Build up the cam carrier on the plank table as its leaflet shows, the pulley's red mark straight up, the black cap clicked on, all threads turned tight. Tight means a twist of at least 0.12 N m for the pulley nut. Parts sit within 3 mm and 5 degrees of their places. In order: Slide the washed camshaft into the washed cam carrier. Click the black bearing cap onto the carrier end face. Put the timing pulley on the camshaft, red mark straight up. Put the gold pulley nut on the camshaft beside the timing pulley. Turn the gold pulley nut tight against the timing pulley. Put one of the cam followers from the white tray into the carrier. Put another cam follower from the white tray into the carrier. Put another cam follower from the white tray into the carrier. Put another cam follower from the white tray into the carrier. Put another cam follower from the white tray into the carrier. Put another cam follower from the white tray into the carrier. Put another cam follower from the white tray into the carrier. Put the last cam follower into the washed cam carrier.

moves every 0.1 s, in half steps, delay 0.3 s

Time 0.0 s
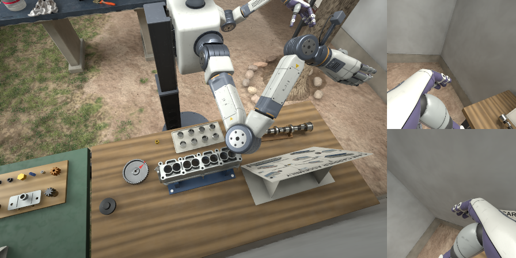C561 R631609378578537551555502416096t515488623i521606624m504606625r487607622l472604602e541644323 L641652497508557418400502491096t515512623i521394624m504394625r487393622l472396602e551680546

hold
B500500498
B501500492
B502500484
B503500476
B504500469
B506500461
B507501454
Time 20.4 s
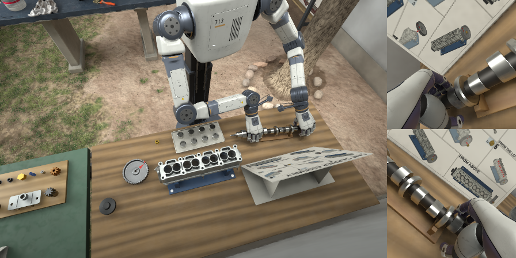C561 R581730375505600502530501405038t515520624i521572625m504574625r487574622l472573609e490680376 L644729382524597509467500594038t515483625i521430625m504429625r488425622l473415609e635670483

Rt500504500i500495500m500496500r500494500l500494500 Lt500495500i500505500m500505500
Rt500504500i500495500m500496500r500494500l500494500 Lt500495500i500505500m500505500
Rt500504500i500495500m500496500r500494500l500494500 Lt500495500i500505500m500505500
Rt500504500i500497500m500496500r500494500l500494500 Lt500495500i500505500m500505500
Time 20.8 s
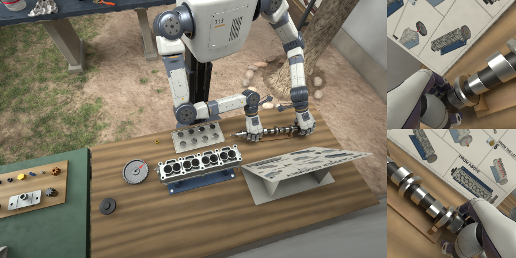C561 R581730375505600502530501405028t515524624i521566625m504569625r487567622l472567610e490680376 L644729382524597509467500594026t515477625i521436625m504435625r488424622l473415609e635670483

Rt500504500i500501500m500496500r500494500l500494500 Lt500495500i500505500m500505500
Rt500504500m500496500r500494500l500494500 Lt500496500i500505500m500506500
Rt500504500m500496500r500494500l500495500 Lt500495500i500506500m500506500
Rt500504500m500496500 Lt499495500m500505500
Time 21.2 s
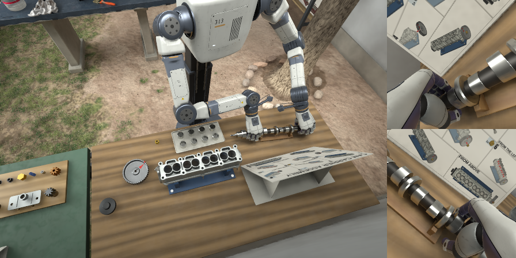C561 R581730374505600502530501405019t515528624i521561626m504564625r487559622l472560610e490680375 L644729382524597509467500594014t515471625i521442625m504441626r488424622l473415609e635670483

Rt500504500i500499500m500496500l500498499 Lt499495500i500501500
Rt500504500m500496500l500499499 Lt500493497i499507497m500502498r500501500l500502500
Rt499504500m500495500 Lt502479491i499515494m500505497r500503499
Rt499504500m500495500 Lt504468483i498520490m500508495r500505499l500504501
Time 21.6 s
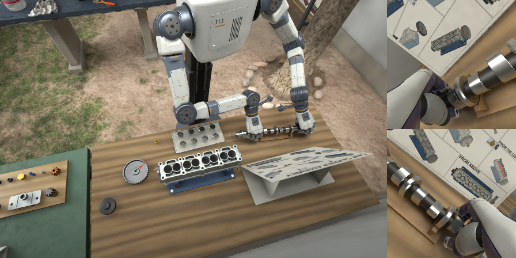C561 R581730374505600502530501405012t515533624i521563626m504559625r487552622l473555610e490680375 L644730382524597509467500594004t515466625i521446627m504448626r488424622l473415609e635670482

Rt500504500m500496500 Lt504469484i498519491m501508496r500505499l500505501
Rt500505500m500497500 Lt503473486i497518491r500505499l500506501
Rt501505498i500496499m500499499 Ll500505501
Rt502519492i500488496m501496497 Li498519490m500505497r500504499
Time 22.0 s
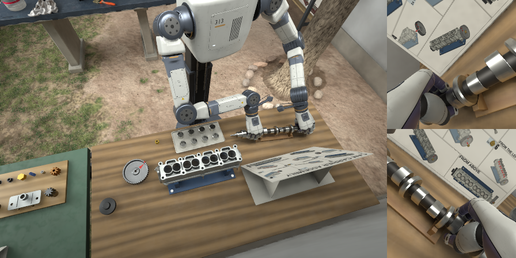C561 R581730374505600503530501405004t515538624i521562626m504553625r487551622l473555609e490680375 L644730382524597509467499594000t516459622i522451625m504452624r488426621l473416609e634670483

Rt504530484i499482493m501493496l500497499
R498498501t504531482i499482492m501492496 Ll499504501
Rt504528484l499496499
Rt503525486i500485494
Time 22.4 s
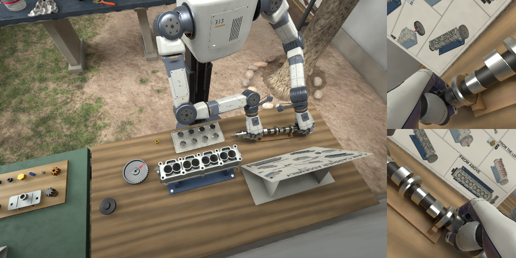C561 R581730375505600503530501405000t515543623i521560625m504550624r487551622l473555609e490680375 L644730382524597509467499594000t516458622i521450625m506454623r488428621l473416609e634670483

Lt504474487m499504498l500503500
Rl498496499
hold
Ll500504501
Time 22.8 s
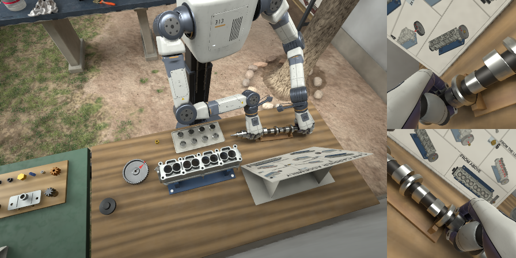C561 R581730375504600502531501405000t517546621i521557623m505547623r487551622l475555609e490680376 L644730382524597509467499595000t516458622i521451625m505454623r488428621l473416610e634670483

hold
R500484500 L504480500
R500464500 L504462500l499503500
R500442500 L503440498l499502500
R498426501 L502426499l499503500
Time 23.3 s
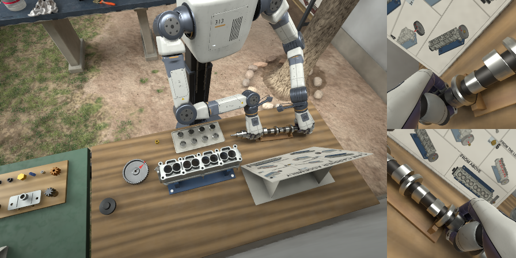C561 R581730375504600503531501405000t517546621i522557623m505547623r487551622l475554609e490680375 L644730382524597509467499594000t515458622i521451625m504454623r488428621l473416609e634670483

R497418502e508486483 L500418500l500504500
R497426502e509486485 L500426500t504475488
R497446499e507490489 L502444499l500504501
R497472499t502525487i498486495l496496499e504496495 Lr500504500l499505501
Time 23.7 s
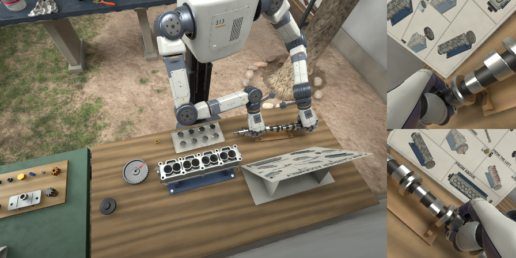C561 R581722374504600503531501405000t517546621i522557623m505546623r487551622l475555609e490679374 L644722382524597509467499594000t515458622i521451625m504454623r488428621l473416609e637668483

Re501500497 Li498518491
R497490502 Ll499503500
Lr500505499
R498490501 L503486501l499504500
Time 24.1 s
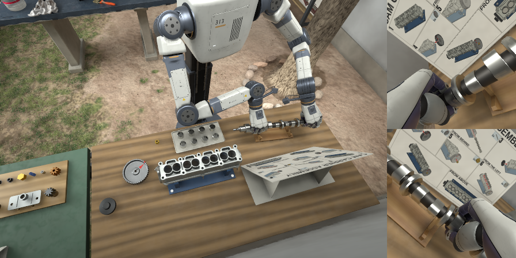C561 R581714374504600503531501405000t517546621i521557624m505546623r487551622l475554609e492677372 L644715382524597509467499595000t515458622i521451625m504454623r488429621l473417609e639665483

R513490499494500494500 L517484504492494495500
R531490493488498491500 L535484507486490492500l499505501
R547492481482494490500 L548486501480488491500
R552494466482492490500e527484490 L551490488480486491500
R541500449482494490500e514482484 L541496468480488491500m501503498l499504500
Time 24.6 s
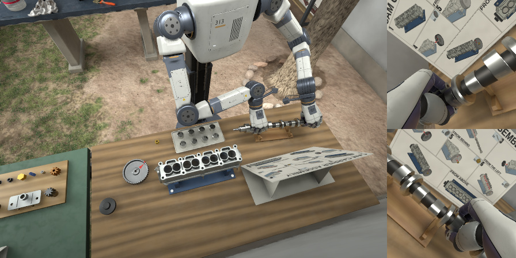C561 R582714374505600502532500405000t516546622i520557624m505546622r487551622l474554609e492677372 L645715382524597509467500594000t516458622i522451625m504454623r488429621l473417609e639665483

R527504437482496490500t501525487l496496499e503484482 L525500449480490491500
R515506432482498490500e494488483 L511502442480492491500
R509504434481498488500e490490483 L505502443482492490500t504476488l500505501
R502500438483500487500e485490483 L498500447482494490500r500505498l500506501
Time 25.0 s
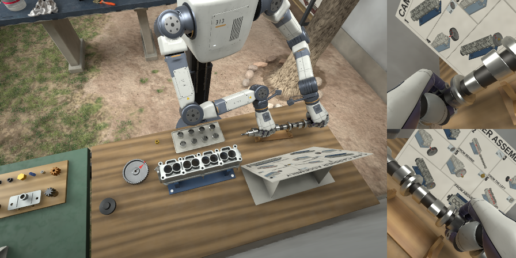C561 R592715368509599491538488408000t516546622i520557624m505546622r487551622l475554609e497675370 L654715380529596499461512591000t515458622i522451625m504454623r488430621l473417609e638666485

R492496444483500487500e479494485 L489498451480496491500
R481494453484502489500e473496486 L479496459481496493500m500503499l499504500
R473492460483502487500e469500488 L471494464481496493500t504476489m500505497
R473490467483502487500e471500492 L471492471483496492500
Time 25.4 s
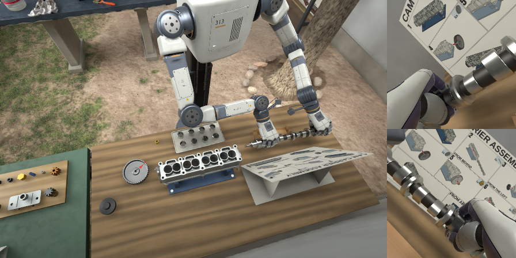C561 R594718354514597480540476412000t516545622i520557624m505546622r487551622l474553609e495672367 L656717368534593489459525588000t516458622i522451625m505454623r488430621l473417609e633672478

R477490474484502489500e475502494 L474492476483498492500l500505501
R485488488490502492500l495497499e486502499 Ll500506501
R493488497496504493500e494502501 L492494498493498497500l500505501
R499486506500504493500e498500501 Ll500504500
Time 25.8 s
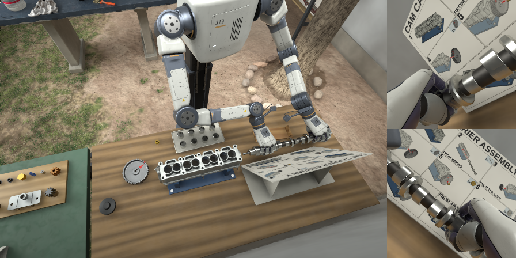C561 R591719345519593469539464415000t516545622i520557624m505546622r487551622l474553609e490672365 L652717360538590479460537584000t516458622i522452624m505454623r488430621l473417609e626678474

hold
R496488505503504493500
hold
Ri500488496l494498500 Lt505476489l499505501
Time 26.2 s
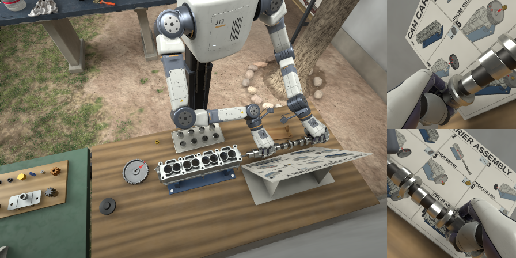C561 R590719343521591464538459417000t515545622i520556623m505545622r487551622l474553609e488672365 L651717358541588475461542582000t516458622i522452624m505455622r488430621l473418609e624680474

R489488502 L491494501
R478486499501504497500 L480494498499498503500
R469484495500504500500l493497499 L469496495l500503500
R464484494 L464496494499498503500
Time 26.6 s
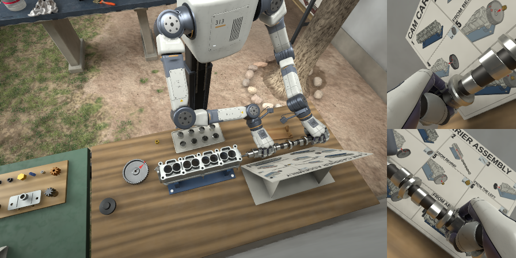C561 R589719343522591464537459417000t515544622i520556624m505545622r487551622l474554609e488672365 L650717358541588474461542582000t516458622i522452624m505455622r488430621l473418609e624680474

R464484494502502499500t502526487 L465496496499498503500
R466486495 L465494496l499504500
R469486495 L467494497499498503500e489508490
R469488495e475494490 L470494497m500505497e489508490
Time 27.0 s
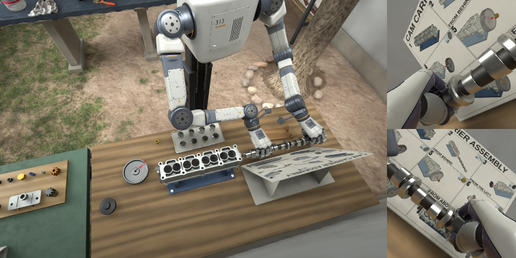C561 R585719342520591464538459417000t515544622i520556624m505545622r487551622l474554609e485672364 L646718356539588474460542582000t516459622i522452624m505455622r488430621l473418609e621681473

R469488495 L472492496m500504498l500505501e489506490
R471488494 L472492496e485508491
R476490499 L478492499e488506491
L487492501m500504497l499503500e492504495
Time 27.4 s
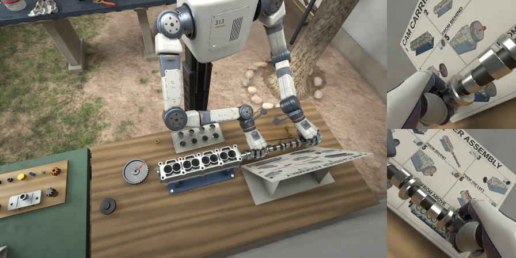C561 R579718340519591464538459417000t516544622i520556624m505545622r487551622l474554609e479671362 L640719355538589474460541582000t516459622i522452625m505455622r488430621l473418608e619683471

Lt504476489e498500497
Rt500526487l493498499 Li497517492
R498488504 Ll500504500
hold
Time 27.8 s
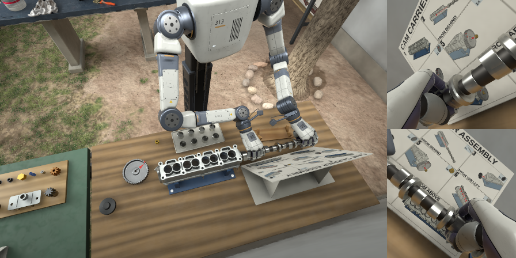C561 R575718339519591464538459417000t516544622i520556624m505545622r487551622l474554609e475670361 L636718354538589474460541582000t516459622i522452625m505455622r488430621l473418609e617684470

R491488505 L495492503i498518491l500504500
R490486506 L493492504
R487488506 L490492504l499505501
R488488503 L492492502
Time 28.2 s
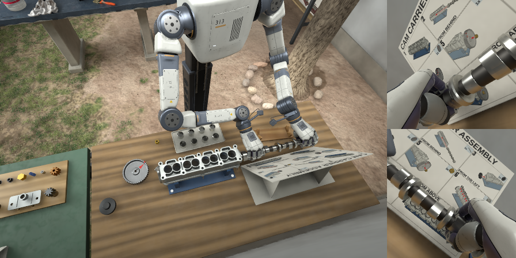C561 R576718339519591464538459417000t516544622i520556624m505545622r487551622l473554609e475670361 L636719354538589474460541582000t516459622i521451625m505455622r488431621l473419608e617684470

R489490502 L492492502
R489488502 L492492502l500503500
R489488502 L492492502
R489488502 L492492502
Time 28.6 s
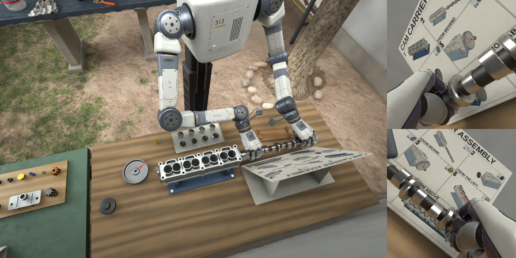C561 R574718339519591464538459417000t516544622i520556624m505545622r487551622l473554609e474670361 L635718354538589474460541582000t516459623i520451625m505455622r488431621l473419609e616684470

Rt500525488i500488495l493497499 Ll499504500
hold
R495488503 L498494504
hold
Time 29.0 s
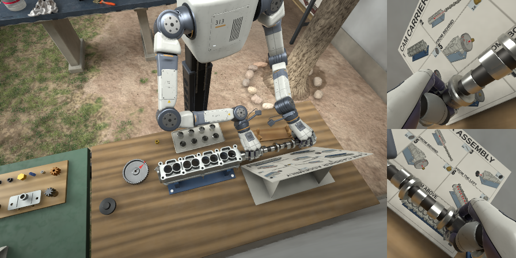C561 R573718339519591464538459417000t516544622i520556624m505545622r487551622l473554609e473670361 L634718353538589474460541582000t516459623i520451625m505455622r488431621l473419609e616685469

Ri500490496 Lt504476489l499505501
R493490504 L498492504
R490490504 L492492502i499517491
R487490501 L489492502l499503500
R486488499t499525488 L488492500
R487488501 L489492502i498516492
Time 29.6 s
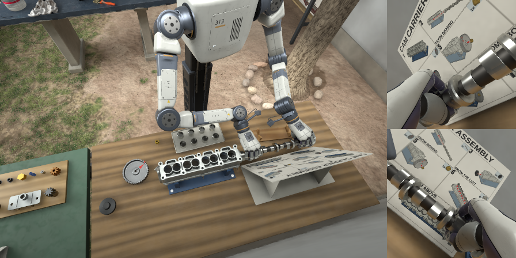C561 R573718339519591464538459417000t516544622i521556624m505545622r487551622l474554608e472670361 L633719353538589474460541582000t516459623i520451625m505455622r488431621l473419609e615685469

Ll499504500
Rl493496499
hold
Ll499505501
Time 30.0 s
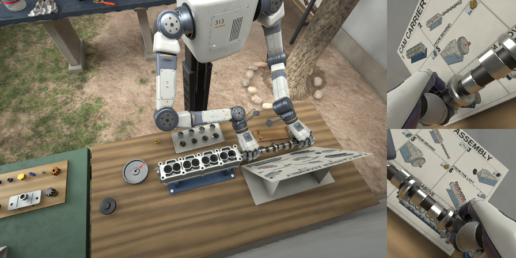C561 R571718338519591464538459417000t515544622i521556624m505545622r487551622l473554608e471669361 L631719353538589474460541582000t516459622i521452625m505455622r488431621l473419608e614685469

R497498502500500500500t499519492i500492498m500498499l496498500 Lt503476489
Rt499507497i500497499m500499499l498499500
R497496502t500499500i500501500m500501500r500501500l500502500 Ll499504500
Rt499497500i500503500m500503500r500504500l502501499
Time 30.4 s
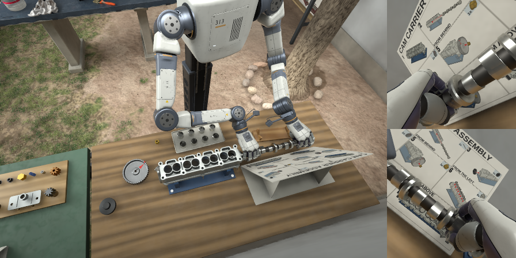C561 R571718338519591464538459417000t515544622i521556624m505545622r487551622l473554608e470669361 L631719353538589474460541582000t516459622i522452625m505455622r488431621l473419609e614686469

Rt499496500i500505500m500506501r500506500l499505500
Rt498482501i500519501m500523504r500518500l497523500 Ll500504500
Rt499468500i500526501m500532503r500529500l497533500
Rt499470500i500519501l499524500
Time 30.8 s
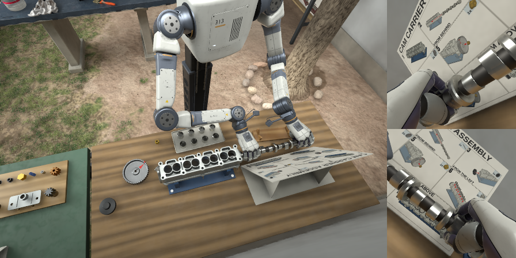C561 R571718338519591463538459417000t516539623i521558624m505547622r487554622l474555608e471669361 L632719353538589474460541582000t516459623i522452625m505455622r488431621l473419609e614686469

Rt500486500i500508500m499516500l501509500
Rt500498500m499507500l501501500
Rm499504500
Rt500502500
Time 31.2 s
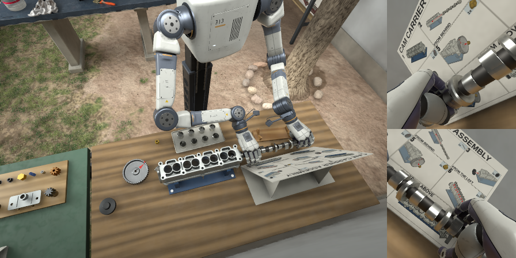C561 R571718338519591464538459417056t515509624i521583625m505578625r487582622l471586609e470669361 L632719353538589474460542582000t516459623i522452625m505455622r488431621l473419608e614686469

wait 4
R497496502
hold
hold
hold
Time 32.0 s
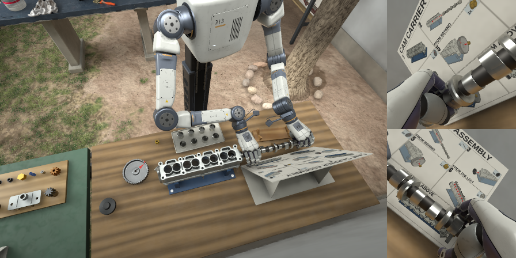C561 R571718338519591464538459417057t515510624i521583625m504583625r487584622l472586609e470669361 L632719353538589473460542582000t516459623i522452625m505455622r488431621l473419608e614686469

R495480510 L496490500
R489458521e492490491 L493490500
R481436535e488488488 L490490499
R475430548e488490491 L487490498
R466432570e487500501 L485490498
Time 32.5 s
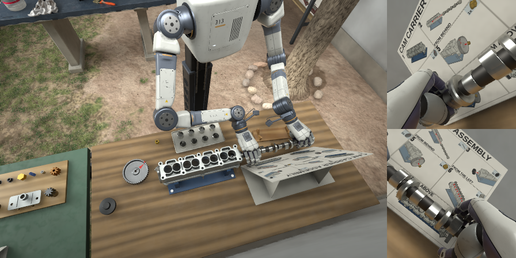C561 R570717339519591464538459417057t515510624i521583625m504583625r487584622l472586609e470669361 L632719353538589473460542582000t516459623i522452625m505455622r488431621l473419608e614686469

R457438587499500503500e489508509 L485490498r501505499
R454452596496494512500e499510510 L486490499
R457466587489488523500e513506506 L486490499
R470492558481478542500e528496492 L487492498
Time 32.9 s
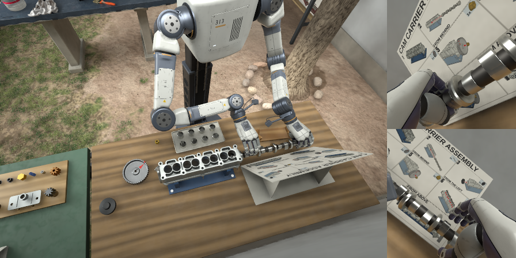C561 R566705347519591464538459417057t515510624i521583625m504583625r487584622l472586609e467668359 L631719353538589474460542582000t515459623i521452625m505455622r488431621l473419608e614686468

R483516529476470560500e540484480 L486492497l499505501
R493530507472464569500 L486492497t504476489
R494532501471462572500 L485490498
R493528500470462570500 L485492498i498515493l499503500
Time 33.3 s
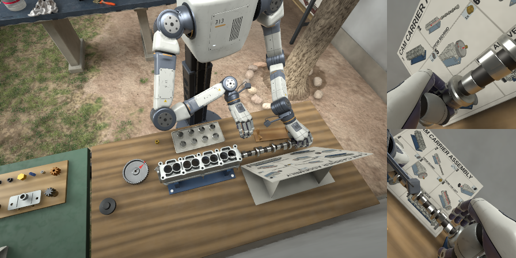C561 R558698363510591459549460423057t515510624i521583625m504583625r487584622l472586609e469669360 L629718352538589473460542582000t515459623i521452625m505455622r489431621l473419608e613686468

R493524500472462569500e549472480 L483492499t504475489
R492522498474464568500e550468479 L485492498
R495520496474462568500e552468482 L485490498i499516492l500504500
R496518498474462568500e553472486
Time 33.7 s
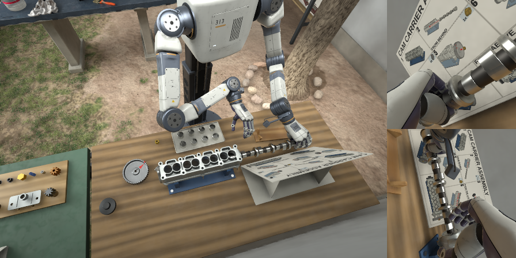C561 R556703363482579441581478445057t515510624i521583625m504583625r487584622l472586609e477664356 L628719352538589473460542582000t515459623i521452625m505455622r489431621l473419609e612687468

R498514497475462570500e555472490 Lt505475488
R499510498475464570500e555472494
R503508498475462570500e553474498 Ll499505501
R504508500475462567500e535494507
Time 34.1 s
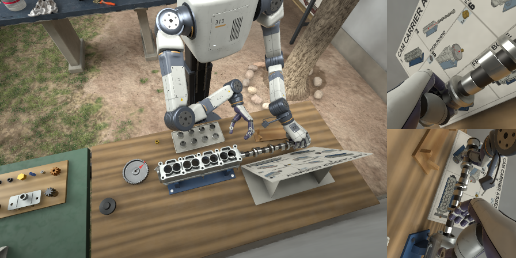C561 R555706362468554422594511469057t515510624i521583625m504583625r487584622l472586609e487659353 L627719351538589473460542582000t515460623i521452625m505455622r489431621l473419608e611687467

R506506499475462570500e520512514 Li498515493l499504500
R506506499475464570500e513520518 Lr499505498l500503500
R512504500476464568500e512522519
R513506502476464568500e505526520 Ll500504500
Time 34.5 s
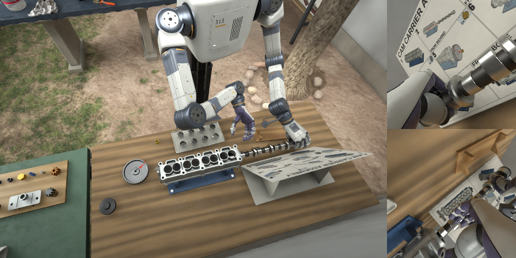C561 R556707360471525408586550486057t515510624i521583625m504583625r487584622l472586609e497654352 L627718351538589473460542582000t515460623i521452625m505455622r489431621l473419609e611687467

R515504502476462571500e500530523 Lr500504498
R515504502476462571500e499530524
R518506503476462571500e499528524 Ll500505501
R520508506476464568500e499528524
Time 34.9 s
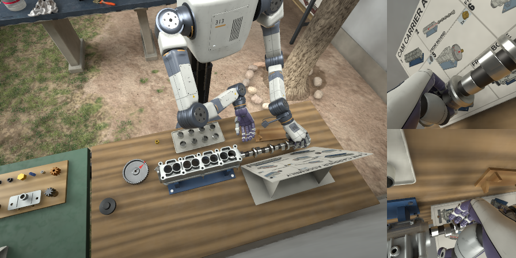C561 R559708360489499401557582493057t515510624i521583625m504583625r487584622l472586609e499659356 L627719351538589473460542582000t516459623i521452625m505455622r488431621l473419608e611687467

R523508507477464570500e499528524
R523508507476464571500e497528525 Ll499503500
R523512500475466567500e493526523
R527524472474470546500e488516512
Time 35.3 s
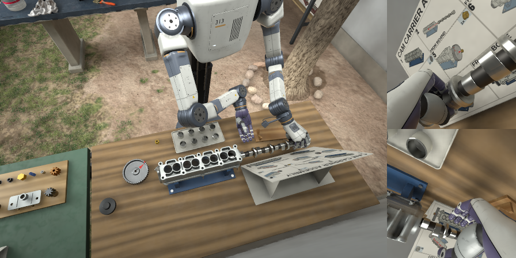C561 R564708360518485403516598487057t515510624i521583625m504583625r487584622l472586609e499664360 L627718351538589473460542582000t516459623i521452625m505455622r488431620l473420609e611687467

R530532442476474522500e491502496
R529528426477480500500e495490489 Ll500504500
R528514427478486488500e502486487
R528498438481490484500 Lt505475489
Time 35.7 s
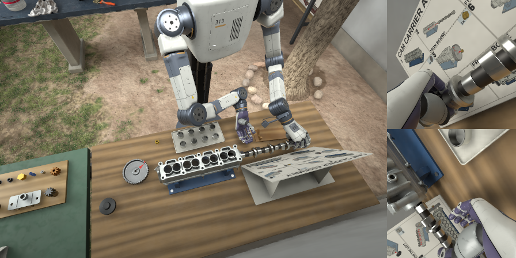C561 R571711360545483412479593471057t515510624i521583625m504583625r487584622l472586609e498669364 L626718351538589473460542582000t516459622i521452625m505455622r488431620l473419609e611687467

R528486450479490485500
R526478465480490486500 Lr500504499
R519476477482490490500 L494490501
R512482488489494493500
